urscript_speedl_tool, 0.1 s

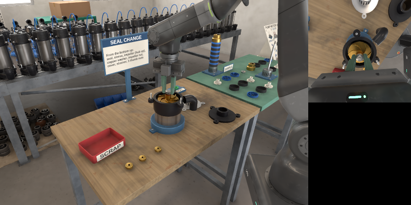R 53 371 769, 0 100 0, 93 0 -37, 23. Camera 534, 0 49 87, 100 1 0

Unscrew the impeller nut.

speedl(in_tool([0.000, 0.000, 0.000, 0.00, 0.01, -2.18]), a=5)
rq_move(255)
